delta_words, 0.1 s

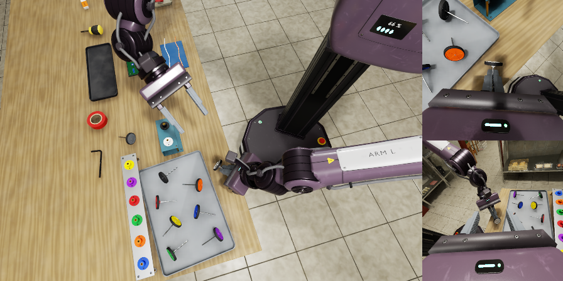R -50 477 251, 59 52 -62, -78 15 -61, 61. L 37 685 183, -48 82 32, 55 0 84, 2. Camera 703, -1 92 38, 100 1 0

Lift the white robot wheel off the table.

L left 1 up 24 away 1 tipleft 1 close 2
